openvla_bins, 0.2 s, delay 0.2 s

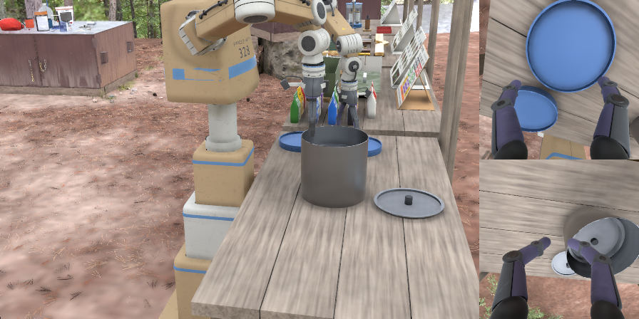R 199 -85 1508, 3 93 36, 15 -36 92, 27, tips 0 -22 146, 0 21 146. L 399 -119 2048, 3 93 36, 29 34 -89, 126, tips 0 73 146, 0 -72 147. Base. Camera 722, -3 -93 -36

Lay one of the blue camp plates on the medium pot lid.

128 128 128 128 128 128 54 128 128 128 128 128 128 141 137 127 128 128 128 255 128 128 128 128 128 128 128 128 128
